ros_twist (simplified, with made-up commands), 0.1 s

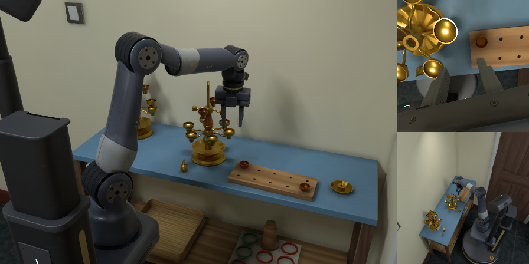R 459 -236 187, 4 1 -100, 15 -99 -1, 44. Base. Camera -704 -574 774, 83 33 -46, 36 -93 -1

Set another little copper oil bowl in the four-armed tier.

twist: {linear: {x: 0.003, y: -0.096, z: -0.195}, angular: {x: -0.02, y: 0.08, z: 0.20}}
gripper: {position: 0.044}
cmd_vel: {linear: {x: 0.000, y: 0.000}, angular: {z: 0.00}}
